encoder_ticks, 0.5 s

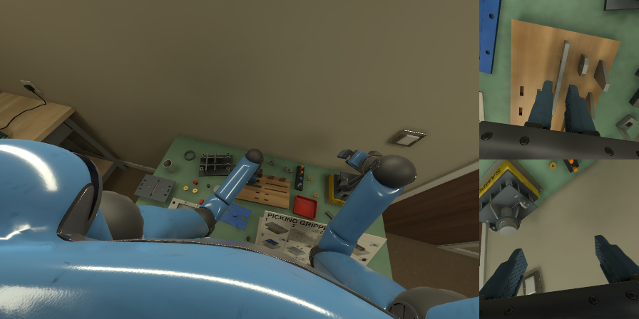R joints 10 10 140 0 -112 16, 500 -290 384, 61 -10 -79, 38 91 18, 94. L joints -21 11 87 0 -98 -65, 477 60 90, 0 0 -100, 100 6 0, 21. Torso joints 841. Base. Camera 97 18 902, 51 14 -85, 27 -96 0
2163,2161,3643,2051,772,2235,94,1806,2174,3036,2051,935,1307,21,841,0,0,2048

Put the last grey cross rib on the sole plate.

2163,2161,3643,2051,772,2235,94,1807,2176,2949,2051,1020,1306,21,841,0,0,2048
